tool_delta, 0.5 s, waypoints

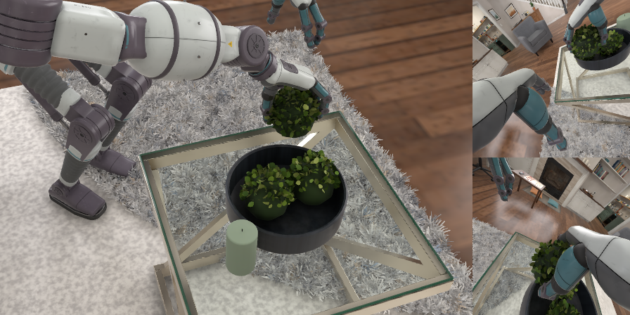R 151 926 1030, 6 100 1, 98 -6 19, 97, tips 21 2 153, 30 118 154, 5 120 154. L 168 897 1317, 0 100 0, -72 0 69, 119, tips 22 14 152, 30 -130 154, 6 -130 154. Camera 1692, 2 72 69, 100 -2 0

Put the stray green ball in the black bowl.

R370492520489503479485t501527500i499482501m500490500 L500500500500500500500
